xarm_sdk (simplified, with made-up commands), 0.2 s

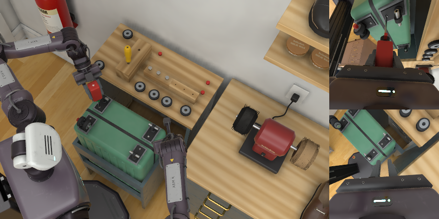R 477 -7 974, 1 42 -91, 98 -18 -7, 20. L 344 336 935, -1 -66 -75, 100 -1 0, 42. Base. Camera 188 -439 2448, 23 34 -91, 87 -49 3
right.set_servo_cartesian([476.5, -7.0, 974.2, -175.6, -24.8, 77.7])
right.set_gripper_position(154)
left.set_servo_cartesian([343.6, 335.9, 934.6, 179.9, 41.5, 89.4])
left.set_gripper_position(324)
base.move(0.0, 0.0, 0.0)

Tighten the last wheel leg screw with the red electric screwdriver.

right.set_servo_cartesian([476.4, -7.0, 974.4, -175.6, -24.9, 77.7])
left.set_servo_cartesian([343.2, 335.7, 937.5, 180.2, 41.0, 90.6])
left.set_gripper_position(246)
